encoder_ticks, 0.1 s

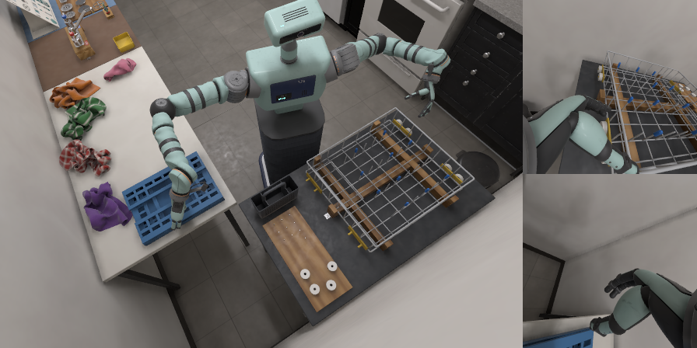R joints 85 93 -79 91 89 -81 61, 525 -532 1102, -12 -32 -94, 94 -34 0, 45, tips 13 10 105, 20 68 105, 6 68 105. L joints -42 49 59 109 141 -93 62, 217 511 1036, 21 -84 -51, -80 -44 40, 81, tips 13 11 103, 20 -87 105, 6 -89 106. Torso joints 278. Base. Camera 923 -200 2101, -45 0 -89, 19 98 -10
3019,3102,1144,3081,3059,1126,2745,45,13,10,105,20,68,105,6,68,105,1565,2609,2725,3285,3647,987,2748,81,13,11,103,20,-87,105,6,-89,106,278,0,0,2048

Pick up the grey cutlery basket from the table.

3019,3101,1144,3081,3059,1126,2746,45,13,10,104,20,68,105,6,68,105,1599,2672,2693,3343,3568,1057,2811,80,13,11,103,20,-89,104,6,-89,106,278,0,0,2048
